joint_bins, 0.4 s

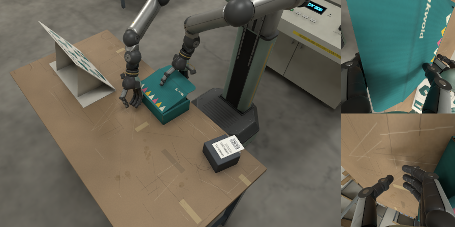R joints 69 9 -80 39 -49 -10 -73, 761 -47 47, 37 29 -88, -93 3 -38, 20, tips 0 -20 145, 23 18 146, 0 18 146, -23 18 147. L joints 98 1 -127 102 -56 -28 7, 532 -6 83, 48 -2 -88, 88 -4 48, 112, tips 0 66 145, 23 -64 147, 0 -64 147, -23 -64 147. Torso joints 795. Base. Camera 1143 722 1053, -39 -47 -79, -78 63 1

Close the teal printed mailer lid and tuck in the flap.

128 128 128 128 128 128 128 40 128 128 128 128 128 128 128 128 128 128 128 128 134 132 134 118 128 144 116 226 128 128 128 128 128 127 128 128 128 128 128 128 128 128 128 128
